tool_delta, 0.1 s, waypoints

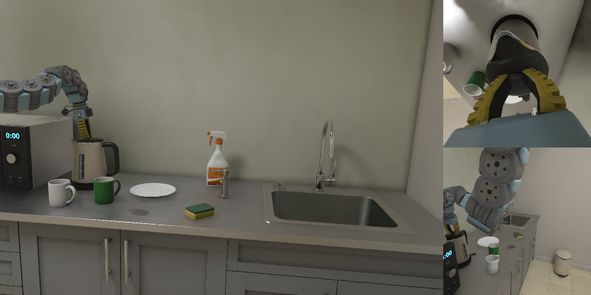R -618 292 1663, 20 98 1, -8 0 100, 22. Base. Camera 1462, 1 19 98, 100 -4 0

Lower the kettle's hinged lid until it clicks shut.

R504500515499502500496 B500500500
